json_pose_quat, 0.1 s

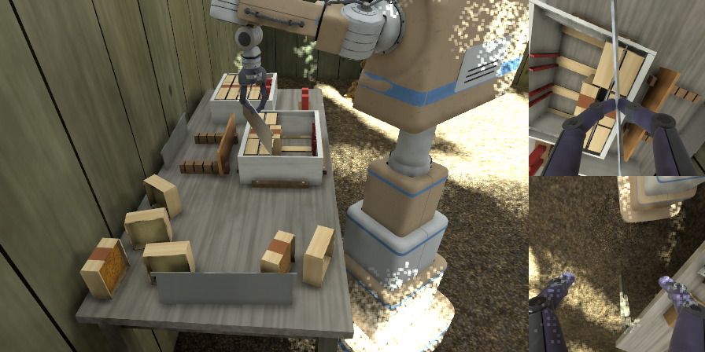R 339 -313 236, 0 0 -100, 16 99 0, 111, tips 0 -64 146, 0 64 146. L 397 328 244, -2 -1 -100, 24 97 -2, 0, tips 0 7 145, 0 -6 146. Base. Camera -519 860 728, 69 -42 -58, -54 -84 -4
{"right": {"position": [0.339, -0.313, 0.236], "rotation": [0.001, 0.082, 0.997, 0.000], "gripper": 0.111, "thumb": [0.000, -0.064, 0.146], "index": [0.000, 0.064, 0.146]}, "left": {"position": [0.397, 0.328, 0.244], "rotation": [0.010, -0.121, -0.993, 0.007], "gripper": 0.000, "thumb": [0.000, 0.007, 0.145], "index": [0.000, -0.006, 0.146]}, "base": [0.000, 0.000, 0.000]}

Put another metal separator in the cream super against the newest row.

{"right": {"thumb": [0.000, -0.064, 0.147]}, "left": {"position": [0.403, 0.282, 0.246], "rotation": [0.012, -0.195, -0.981, 0.012], "thumb": [0.000, -0.007, 0.138], "index": [0.000, 0.016, 0.134]}}
